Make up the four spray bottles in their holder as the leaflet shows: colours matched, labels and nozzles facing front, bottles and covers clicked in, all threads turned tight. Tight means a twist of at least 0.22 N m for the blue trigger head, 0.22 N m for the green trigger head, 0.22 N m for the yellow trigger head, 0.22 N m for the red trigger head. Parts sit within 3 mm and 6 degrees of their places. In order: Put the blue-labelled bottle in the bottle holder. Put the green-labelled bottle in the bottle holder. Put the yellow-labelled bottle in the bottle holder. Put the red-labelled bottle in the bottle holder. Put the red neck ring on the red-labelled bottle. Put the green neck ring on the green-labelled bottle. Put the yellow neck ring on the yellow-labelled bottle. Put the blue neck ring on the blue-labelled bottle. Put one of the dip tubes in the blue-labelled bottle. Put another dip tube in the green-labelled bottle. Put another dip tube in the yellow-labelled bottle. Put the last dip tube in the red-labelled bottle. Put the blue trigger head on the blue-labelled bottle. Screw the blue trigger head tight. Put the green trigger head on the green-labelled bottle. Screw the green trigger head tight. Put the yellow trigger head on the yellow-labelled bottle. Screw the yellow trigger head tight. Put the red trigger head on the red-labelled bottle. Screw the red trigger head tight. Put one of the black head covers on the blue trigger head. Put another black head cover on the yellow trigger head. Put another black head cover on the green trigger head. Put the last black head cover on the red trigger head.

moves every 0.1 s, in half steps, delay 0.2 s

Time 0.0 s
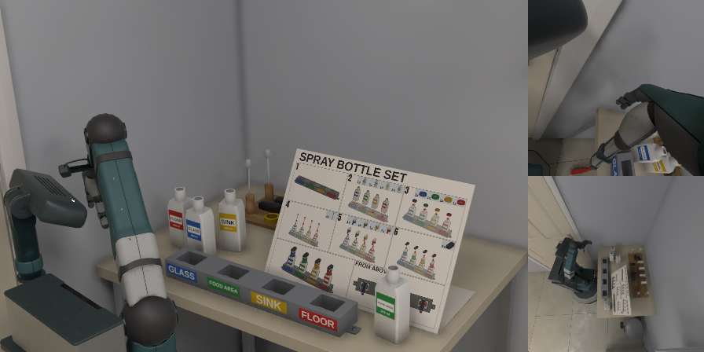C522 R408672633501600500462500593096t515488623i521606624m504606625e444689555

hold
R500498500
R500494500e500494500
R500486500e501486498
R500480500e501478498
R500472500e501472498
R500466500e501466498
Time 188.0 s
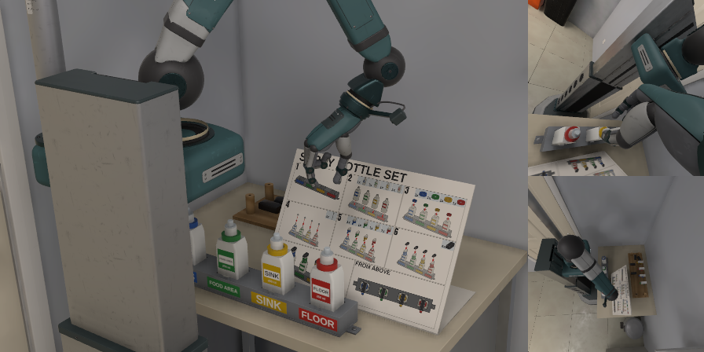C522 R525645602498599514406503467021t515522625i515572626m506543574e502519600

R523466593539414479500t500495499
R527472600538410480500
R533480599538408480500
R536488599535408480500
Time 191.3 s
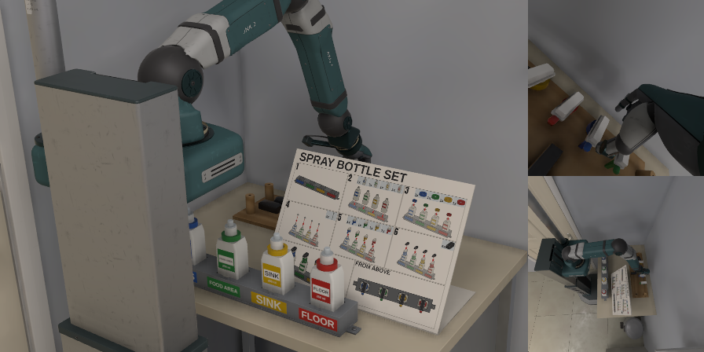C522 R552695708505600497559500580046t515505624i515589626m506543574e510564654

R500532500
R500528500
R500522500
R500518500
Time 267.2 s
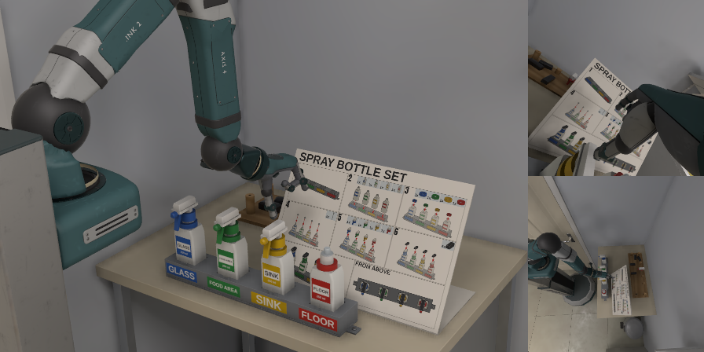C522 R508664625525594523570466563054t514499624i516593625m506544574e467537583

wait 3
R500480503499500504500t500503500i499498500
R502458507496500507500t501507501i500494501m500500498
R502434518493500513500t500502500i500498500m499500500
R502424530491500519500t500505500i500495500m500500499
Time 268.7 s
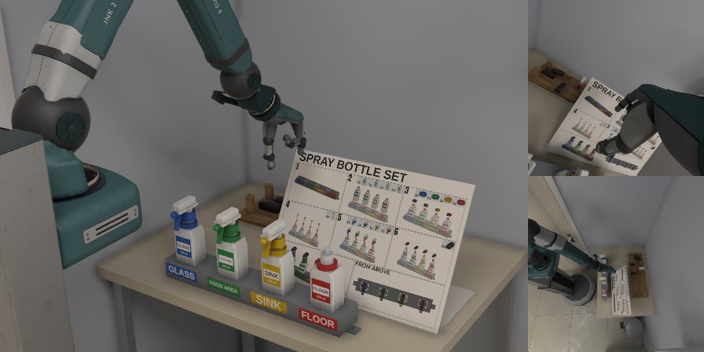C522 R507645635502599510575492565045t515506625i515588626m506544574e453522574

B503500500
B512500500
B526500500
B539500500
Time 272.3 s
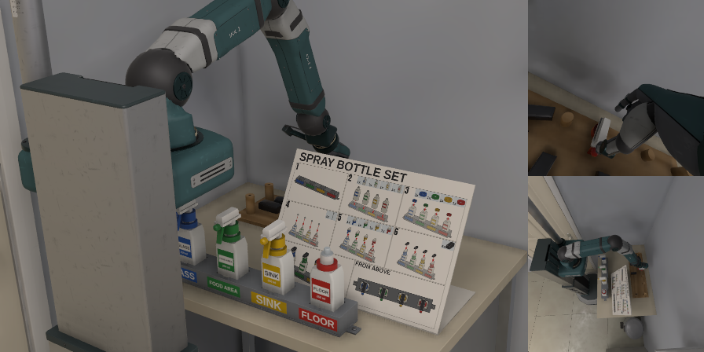C522 R537695720489599511572500569045t515506625i515588626m506544574e499568655

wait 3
R499512499
R499526499
R500530500
R501526501
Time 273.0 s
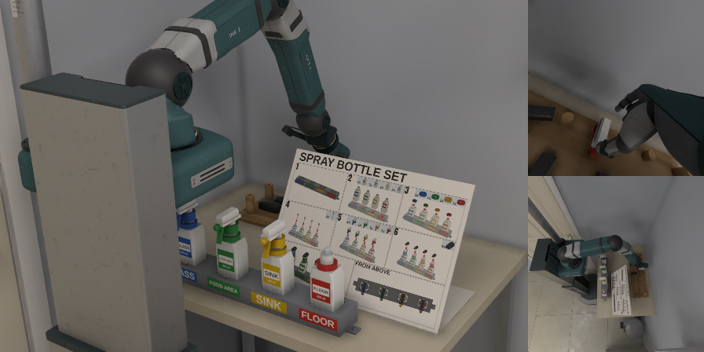C522 R536696720489599511572500569045t515506625i515588626m506544574e499568656

R500524500
R500520500
R500514500
R500506500t500504500i500497500
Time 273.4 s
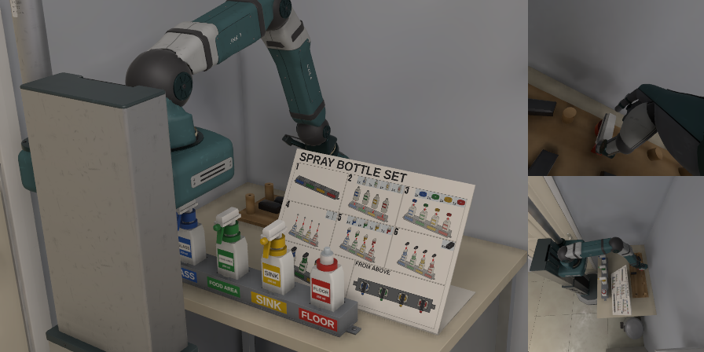C522 R536702720489599511572500569045t515506625i515588626m506544574e500573657

hold
R501502499i500497500
Rt500503500i500497500
R500500500t500503500i500497500
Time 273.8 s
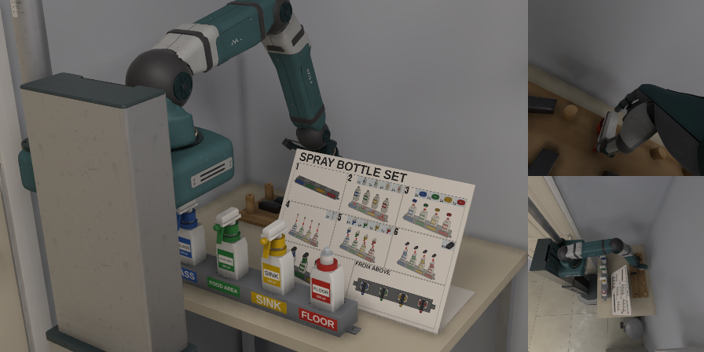C522 R536704720489599511572500569042t515508625i515586626m506544574e500575657

Rt500503500i500497500
Rt500503500i500496500
Rt500503500i500496500
Rt500503500i500496500
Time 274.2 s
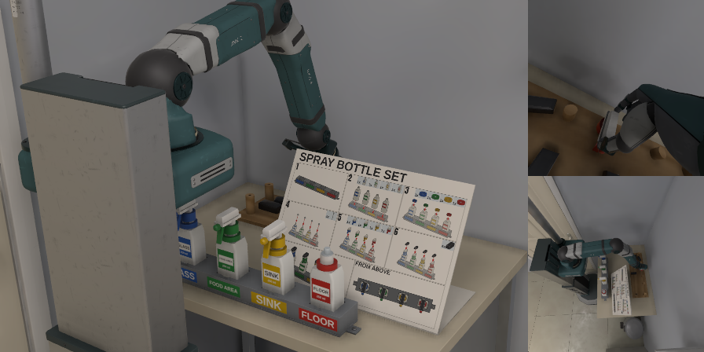C522 R536704720489599511572500569037t515511625i515583626m506544574e500575657

Rt500500499i500499500
R500500500499498499500t500503500i500497500m500500498
R500500500493484490500m500500497
R499502501485470483500t500504500i500496499m500500497
R497502503484464479500m500500497
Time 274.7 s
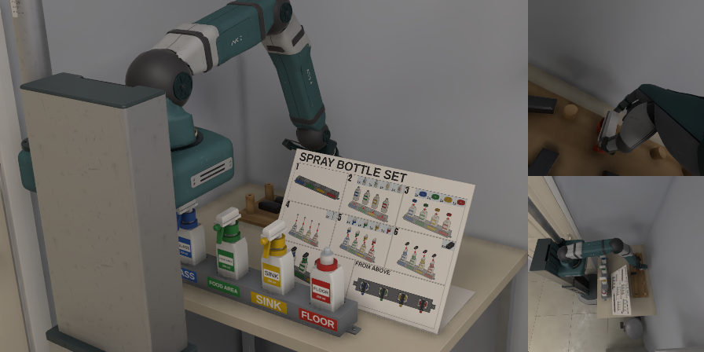C522 R536704720489599511572500570035t515512624i515581626m506544574e500575657

R497502503485464478500t500505500i500496500m500500497
R499500501487462476500
R499500501487462476500
R497502500488462475500
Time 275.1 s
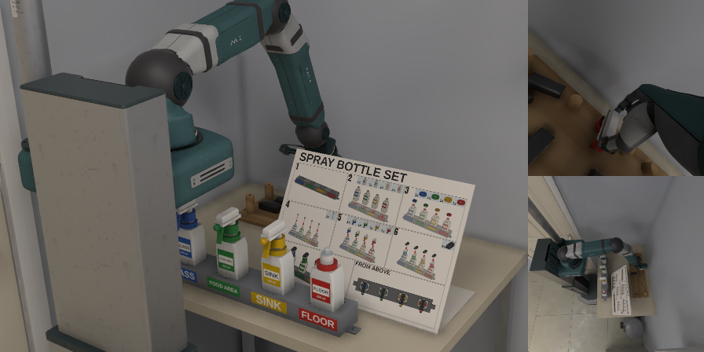C522 R537705720500600501556500583034t515513624i515580625m506544571e499575658

R497502500492464473500
R497502500494464472500
R497502500495464470500
R496502499496466469500
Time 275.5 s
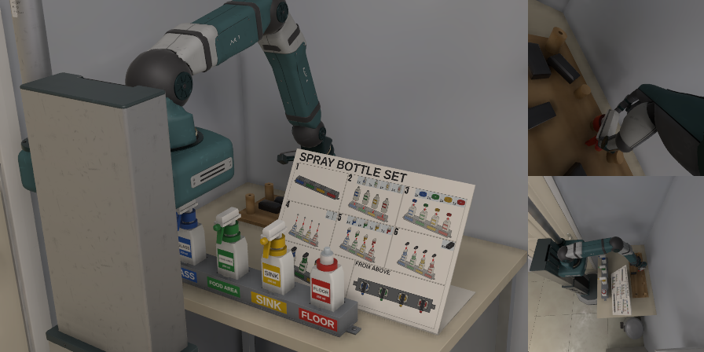C522 R537705720522597494528500596034t515513625i515580626m506544569e498575658

R496502499498470470500
R499502499498480482500
hold
hold
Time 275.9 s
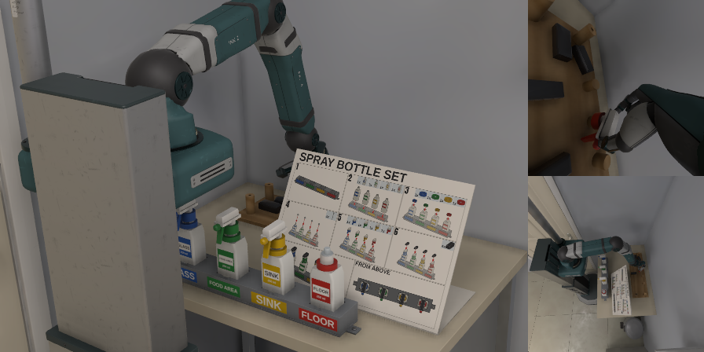C522 R537705720543590499503500600034t515513625i515580626m506544569e497576659

Rt500506499i501494499m500500499
R500498500t500510499i501490499m500500498
R500480500t500511499i501489499m500500497
R500458500t500512499i501489499m500500497
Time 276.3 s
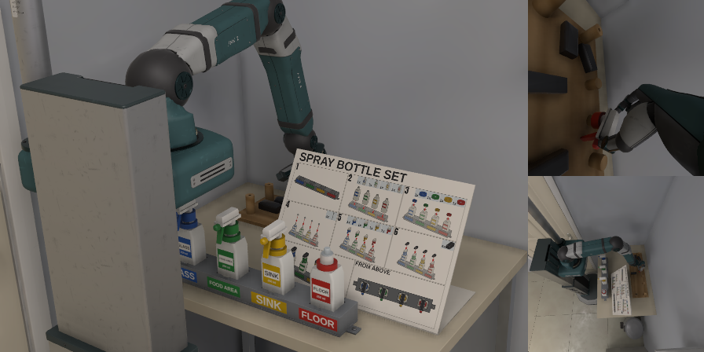C522 R537705720546589500500500600034t515513625i515580626m506544569e497576659

R500440497500500500500m500500497
R501426493
R507406479497502500500m500501498
R512390459494504500500
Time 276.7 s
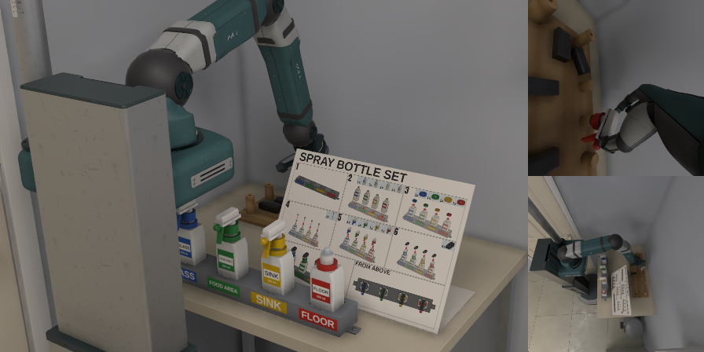C522 R537697720546589500500500600033t515514624i515579626m506544565e496569658

R514386442493504502500
R517388430493506502500
R519392422493508502500
R518394415493508502500
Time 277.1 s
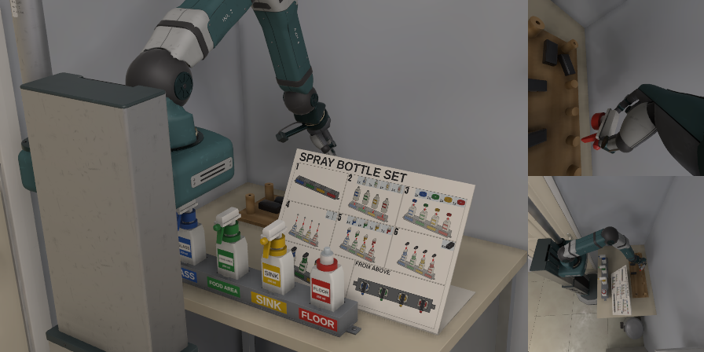C522 R538679714546589497502502600033t515514624i515579626m506545563e494549650

R517400409494510500500
R520404403496510499500
R522414402496512499500
R520426400497512497500
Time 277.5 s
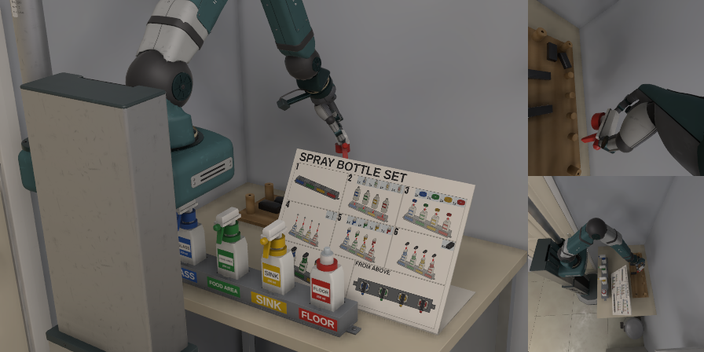C522 R541653695545589491508506599033t515514624i515579626m506545563e489529634

R520446409498512496500
R519466422498510496500
R516482443498508496500
R512492462
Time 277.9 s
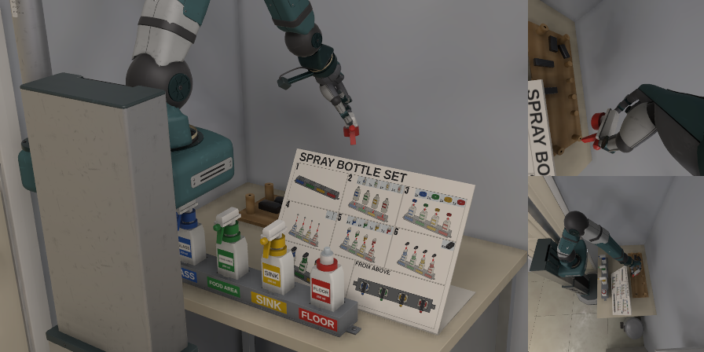C522 R544638675547587486516507598033t515514624i515579626m506545563e481517617

R508498480499504499500
hold
hold
hold
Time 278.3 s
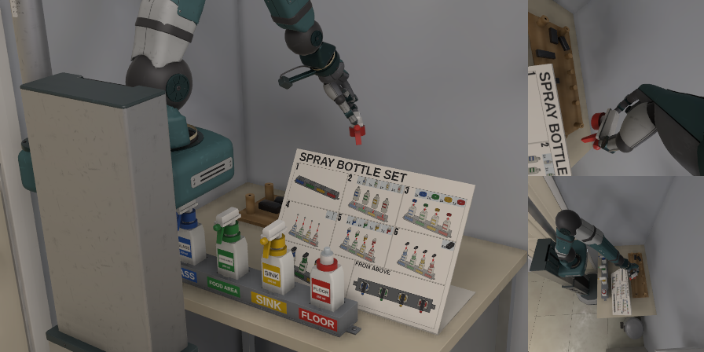C522 R545635667548586484520507598033t515514624i515579626m506545563e480514612

hold
B493500500
B480500500
R496498496500500500500 B465500500
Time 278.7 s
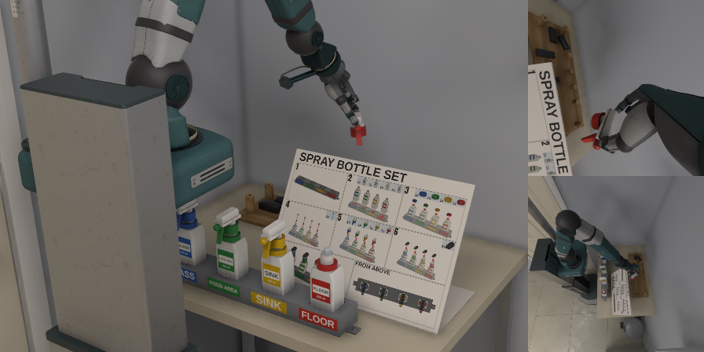C522 R546635667548586483521507598033t515514624i515579626m506545563e480514612

R494494492 B453500500
B444500500
B439500500
B438500500
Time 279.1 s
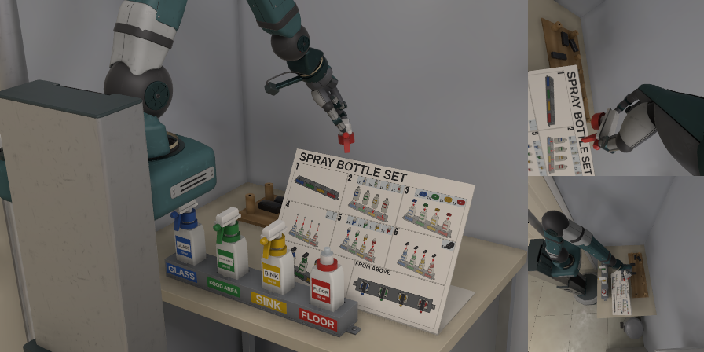C522 R536635654548586483521508598033t515514624i515579626m506545563e472514602

B441500500
B448500500
B458500500
B470500500
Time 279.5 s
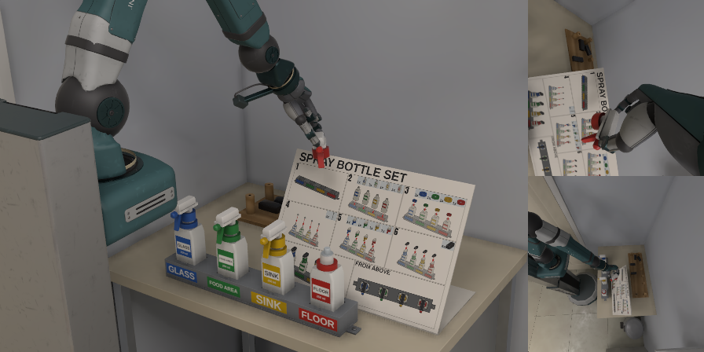C522 R522635633548586483521507598033t515514624i515579626m506545563e457514581

B485500500
hold
hold
Rt502511499
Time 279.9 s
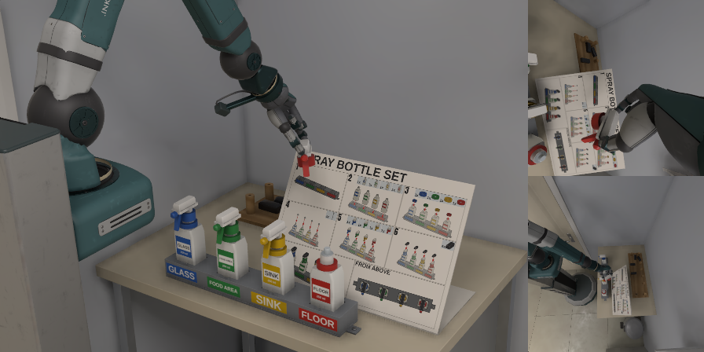C522 R515635624548586484521507598033t515514624i515579626m506545563e450514570

hold
hold
hold
hold
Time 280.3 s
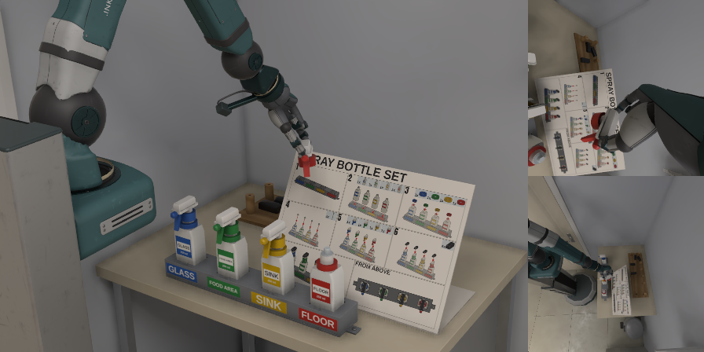C522 R516635625548586483521508598033t516514625i515579626m506545563e450514570

hold
hold
R502512486500502500500
R508528472501506499500
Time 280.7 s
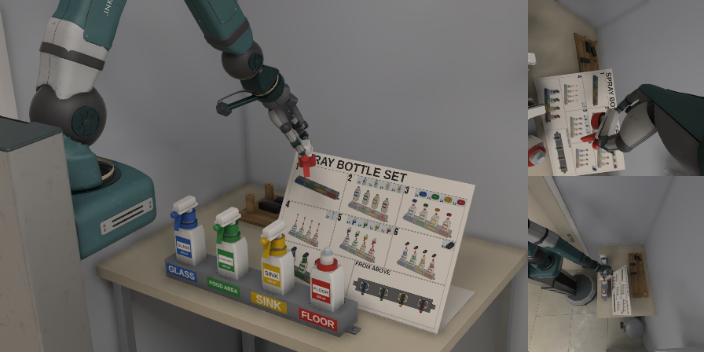C522 R516635625548586483521508598033t516514625i515579626m506545563e450514570

R512550456501508496500t500512499
R513564446501508493500
R511568442503508491500
R513562443503510491500
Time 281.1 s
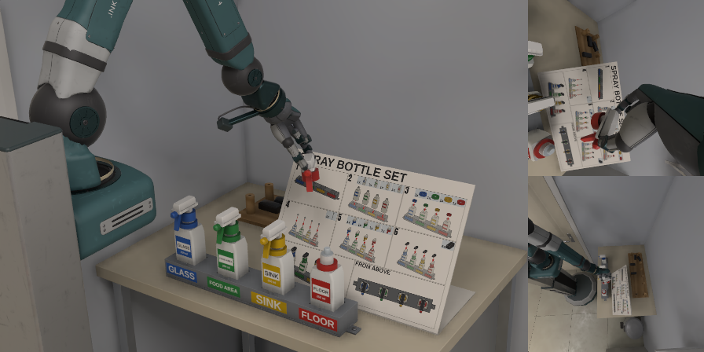C522 R517643618548586482525507597033t516514625i515579626m506545563e453516571

R511554447503510491500
R510548452503508491500
R510542460501508493500
R509538467501506496500
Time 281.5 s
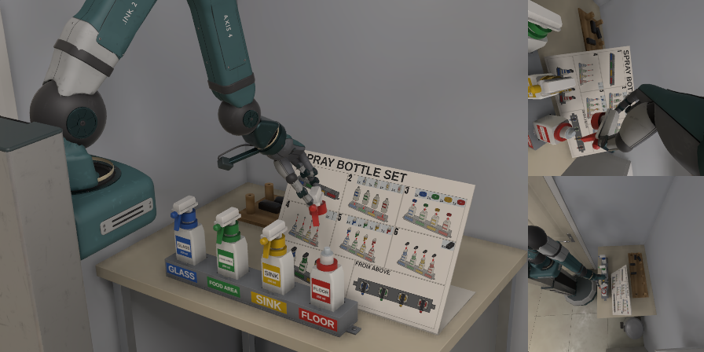C522 R519654608552583480531503595033t516514625i515579626m506545563e465523575

R506532476500504497500
R505526483500502497500
R504518490
R503512494500502500500t499511499
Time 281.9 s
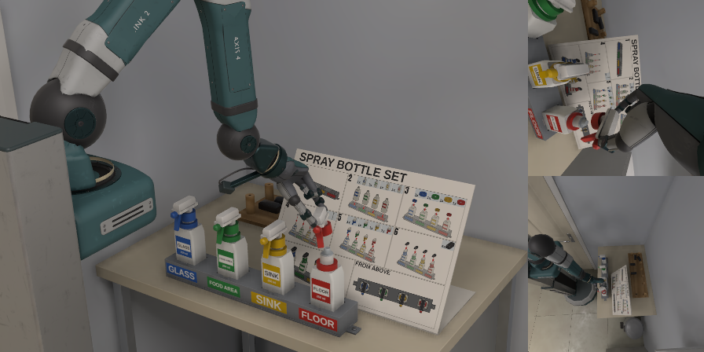C522 R521663601554581479535501594033t516514625i515579626m506545563e473530577

hold
hold
hold
hold
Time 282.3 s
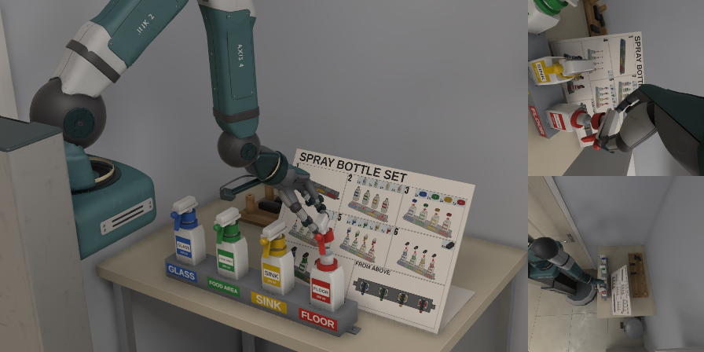C522 R521665600554581478536501593033t515514625i515579626m506545563e476532577

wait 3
R500512500498498496500
R500526500498496493500
R499530501
R499526501
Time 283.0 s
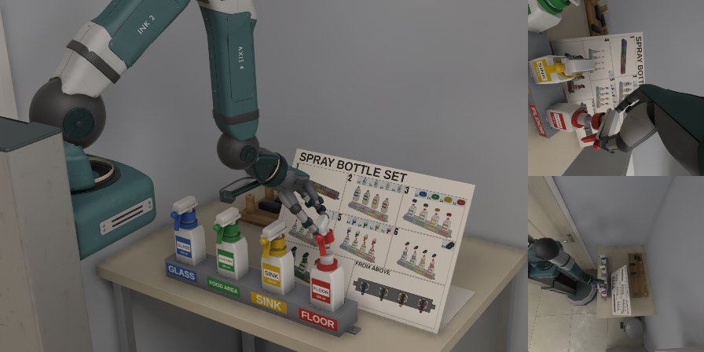C522 R521667599556580478535501594033t515514625i515579626m506545563e476533578

R500520500
R500516500
R503510500
R504504498
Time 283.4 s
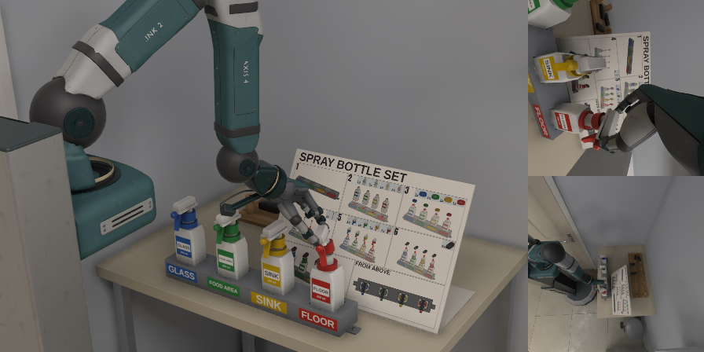C522 R521672600557579479534501594033t515514625i515579626m506545563e480539580

R508502497
R510502496500502500500
R508502497
R506504497500502500500
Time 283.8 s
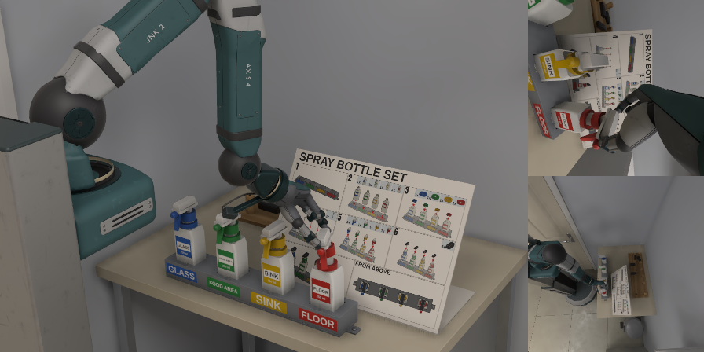C522 R522673599557579478535501594033t515514625i515579626m506545563e482540581

R506504497
R503504497
hold
Rt502511499
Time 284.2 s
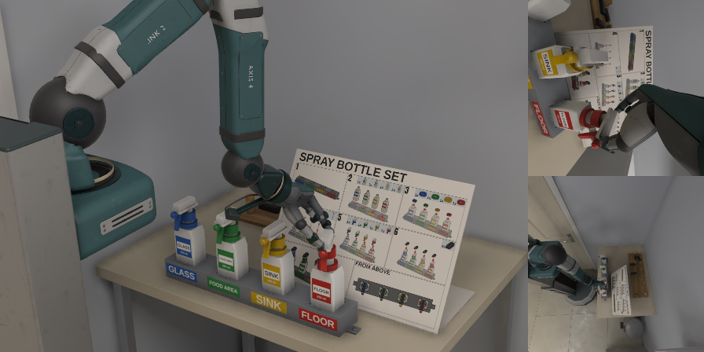C522 R524673599557579478536501593033t514514625i515579626m506545563e482541580

hold
hold
R500500500
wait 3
R500500500
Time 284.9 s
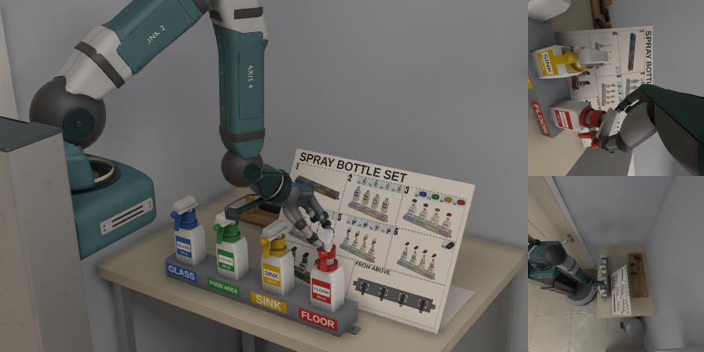C522 R524673599556579478536501593033t515514625i515579626m506545563e482541580

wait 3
Rt501508499i501492499
R501502499t500502500i500498500
R501504499t500499500i500501500
Rt500497500i500504500
Rt500495500i500506500m500500501
Rt501492500i500508500m500499505
Rt501493500i500505500m500498507
Rt501496500m500499507
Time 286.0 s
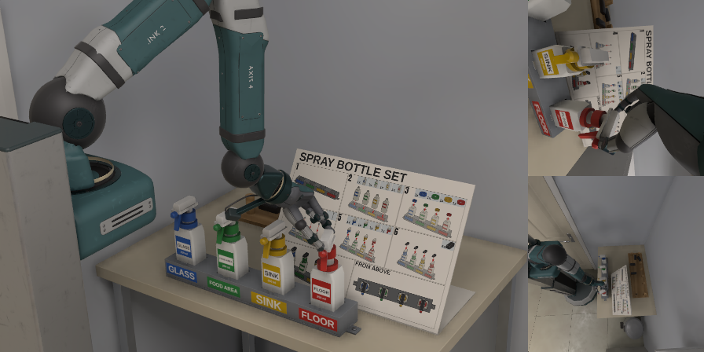C522 R524674599556579478536501593038t514511625i515583626m506545563e483541580

R504498498507508501500t501493500i500505500m500500506
R515488493533534512500t500495500
R532478481560562521500t500497500m500500503
R557474469574578524500
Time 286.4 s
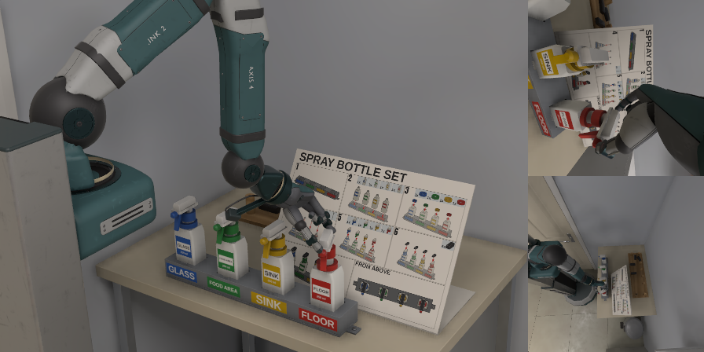C522 R524674598556580478538499593047t515504625i515589626m506543571e483541580

R574482466576576522500t500501500m500500501
R573496487563558518500
R554506504544538512500
R511508503523518505500
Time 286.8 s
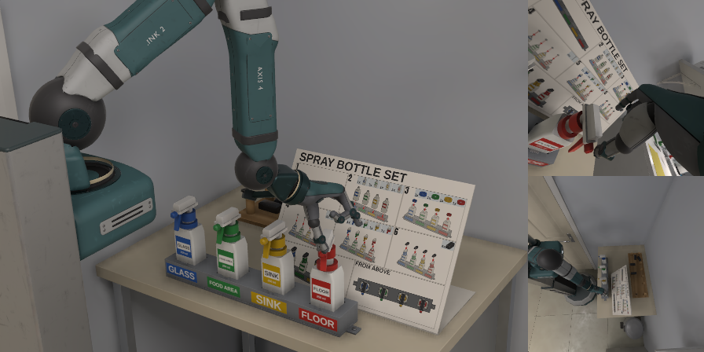C522 R534670594536593498578471555052t515500625i515592626m506543574e486540572

R470506494508504500500
R438502502501494499500
R426502520499488499500
R436502550500482500500
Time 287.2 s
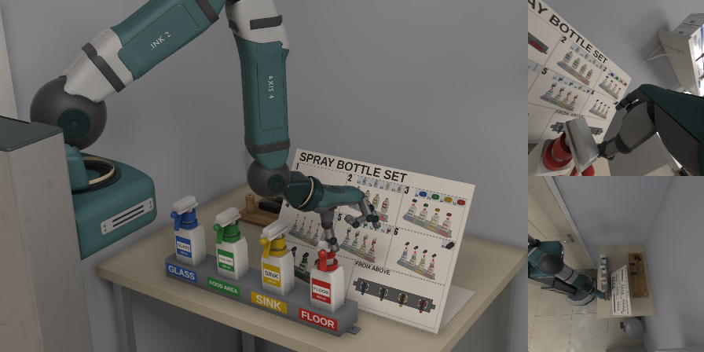C522 R537671594532594513588466534051t515502625i515592626m506543574e489544572

R458502573500480500500
R492502581500482500500
R525502576500488500500t501499500
R555500555t502500500
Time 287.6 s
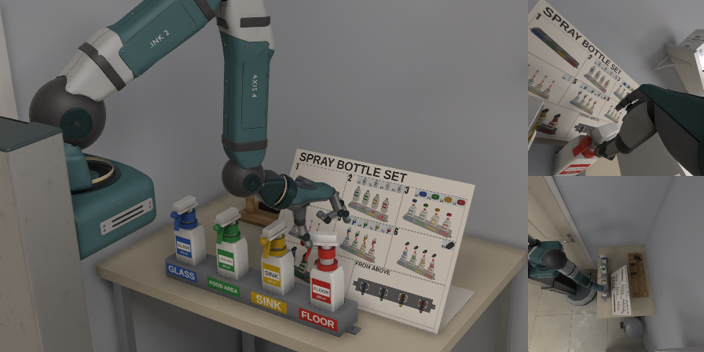C522 R525671604531594516583465544051t514501625i515592626m506543574e485544579

R573500525500504500500
R576500487500512500500
R565500454500516500500t500502500
R538500428500518500500t499503500
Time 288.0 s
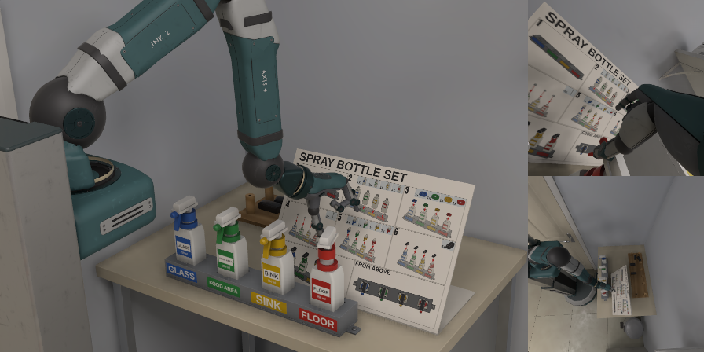C522 R535672615530594517581466547054t516499624i515592626m506543574e485545582

R508500416500516500500
R473500424500512500500t497501500
R445502445
R427502478499498499500
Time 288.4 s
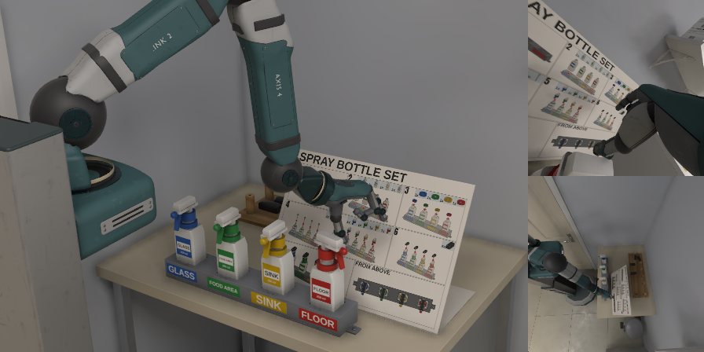C522 R543672604531594514586466538051t518502625i515592626m506543574e489545574

R422502512499490499500t499498500
R435502548500482500500t500497500
R458502573500480500500
R492502581500482500500t501497499
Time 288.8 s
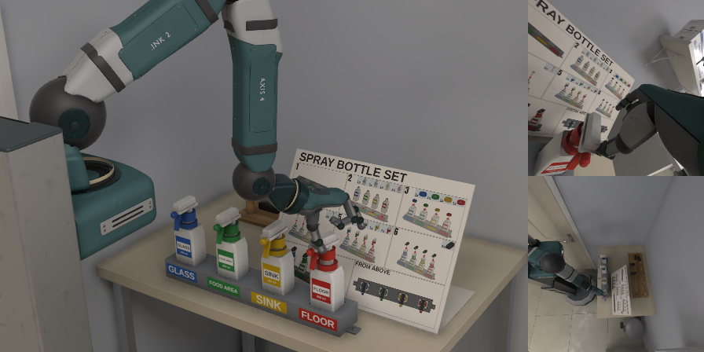C522 R530672596532594514586466538049t514503625i515592626m506543574e488544574

R525500576501488501500t502499499
R555500555501496501500
R573500525500504500500t503502500
R575500485500512500500
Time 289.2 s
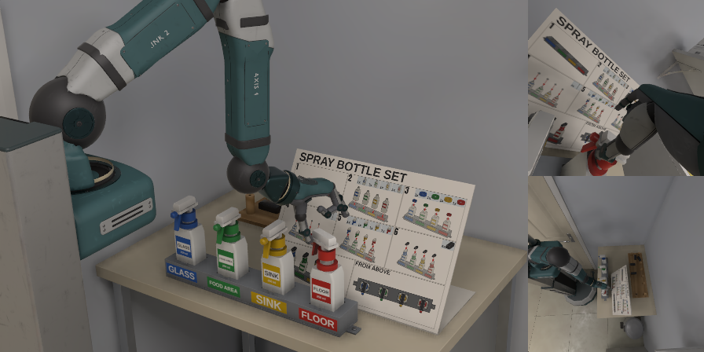C522 R527672611530594517581466548054t513499624i515592626m506543574e484545582

R565500452500516500500t501502501
R541500428501518499500t499502501
R508500419501516499500
R471500426500512500500t497500500
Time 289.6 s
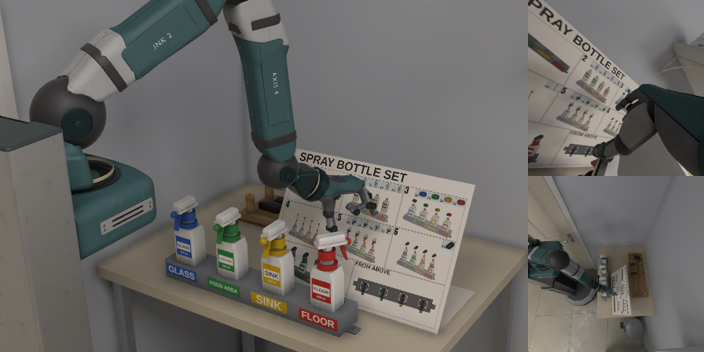C522 R542673610530594515584466542053t517500624i515592626m506543574e487546578

R443502443t497499500
R426504479499498499500
R423502515499488499500t498498500
R436502550500482500500t500497500
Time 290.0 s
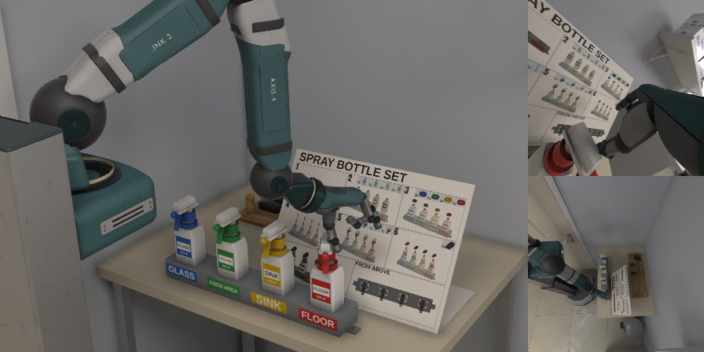C522 R537672595531594513588466534050t515503625i515592626m506543574e489545572

R459502572500480500500
R492502581500482500500
R525502576501488501500t502499499
R554500554501496501500t503500500
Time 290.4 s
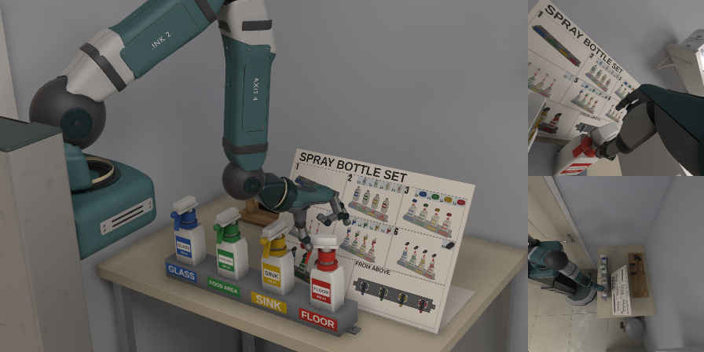C522 R525673604531594516583465544052t513501625i515592626m506543574e486545579

R573500525500504500500t503501500
R576500484500512500500t502503500
R565500452500516500500
R538500428500518500500t499504500
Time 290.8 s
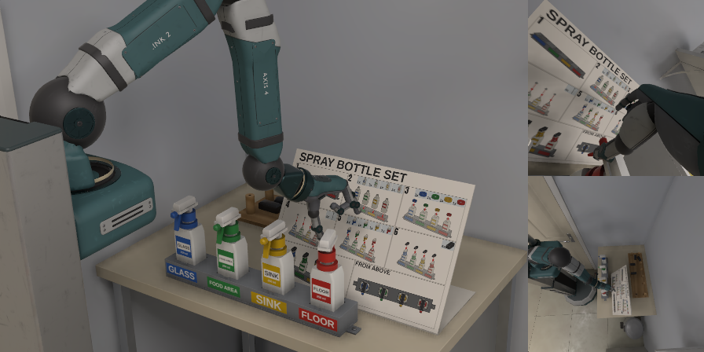C522 R535673615530594517581466547055t516498624i515592626m506543574e486546582

R509500418500516500500
R481500430500512500500t497501500
R463502449499506499500
R458502471t497498500
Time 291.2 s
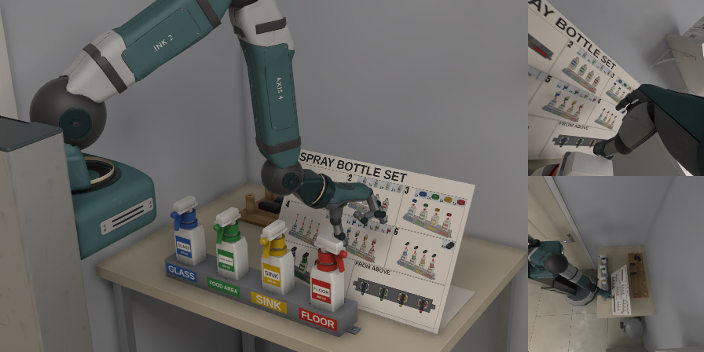C522 R543673601531594513587466537050t517503624i515592626m506543574e489546574

R462502491500498500500
R468502505500496500500t500497500
R471502513500494500500t501496500
R472502518500494500500t502497500
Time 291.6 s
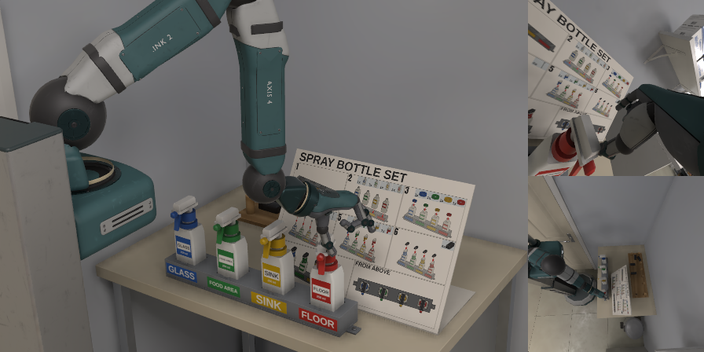C522 R535673595532594513587466535048t513505624i515592626m506543574e490545573

R475502518500494500500t505495500
R482500513t509493500
R490500505501500501500t513492500
Rt516491501
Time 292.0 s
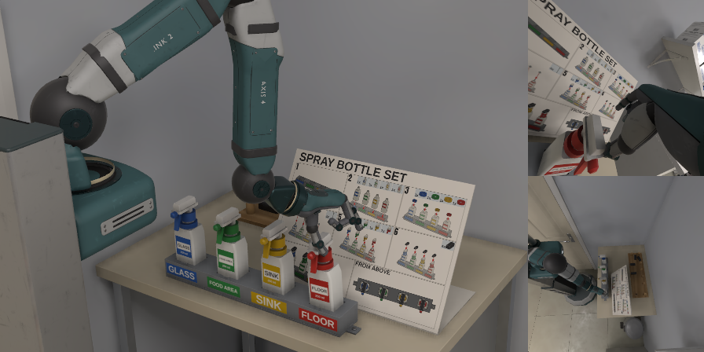C522 R530674598532594514585465539047t505506624i515592626m506543574e489546575

R498500496t518491501
R512500484501508501500t520491501
R526498472501512501500t523491500
R530484471501512501500t524492499
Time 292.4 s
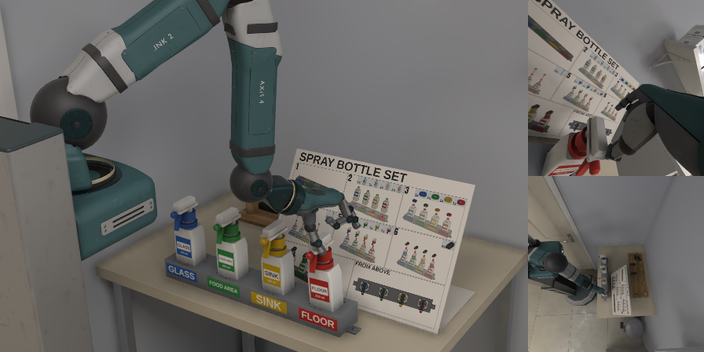C522 R530673599532594514585465540048t502505623i515592626m506543574e488546576

R528468479t519494499
R516458498t512497499
R502460521500496500500t503499500
R495474545500490500500t503501500
